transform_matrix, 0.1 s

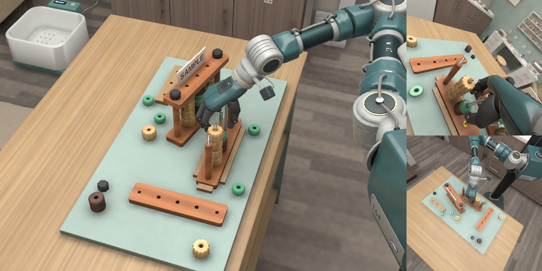R 326 -417 125, 0 -1 -100, 100 0 0, 40, tips 15 19 125, 24 75 126, 6 74 125, -10 41 66, -22 39 60. Base. Camera 553 494 1064, -14 -68 -72, -98 20 0
matrix: 0.000 1.000 -0.002 0.326 1.000 0.000 -0.005 -0.417 -0.005 -0.002 -1.000 0.125; gripper: 0.040; thumb: 0.015 0.019 0.125; index: 0.024 0.075 0.126; middle: 0.006 0.074 0.125; ring: -0.010 0.041 0.066; little: -0.022 0.039 0.060
base: 0.000 0.000 0.000

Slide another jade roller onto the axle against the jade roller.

matrix: 0.000 1.000 -0.002 0.330 1.000 0.000 -0.006 -0.421 -0.006 -0.002 -1.000 0.149; gripper: 0.053; thumb: 0.015 0.012 0.125; index: 0.023 0.080 0.126; middle: 0.006 0.081 0.126; little: -0.021 0.039 0.060
